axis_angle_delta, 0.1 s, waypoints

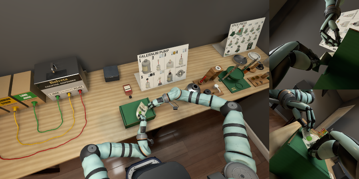R 510 -94 975, 4 47 -88, 7 88 47, 0, tips 13 38 104, 18 44 106, 3 41 105. L 469 -7 991, 88 -6 -48, -44 33 -84, 0, tips 12 -40 103, 18 -43 105, 3 -42 103. Base. Camera 233 150 1797, 47 -20 -86, -32 -95 5

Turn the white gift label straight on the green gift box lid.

right position: 0.1 0.2 -0.2; rotation: -0.94 0.32 0.11 0.1; gripper: 0.0; thumb: 0.5 3.1 -2.0; index: -0.3 -2.6 -1.5; middle: 0.1 -1.1 -0.7
left position: 0.6 0.3 0.5; rotation: -0.96 0.28 -0.01 0.1; gripper: 0.1; thumb: 0.4 -2.0 -1.1; index: -0.2 1.9 -1.1; middle: 0.0 0.1 0.0
base: 0.0 0.0 0.0
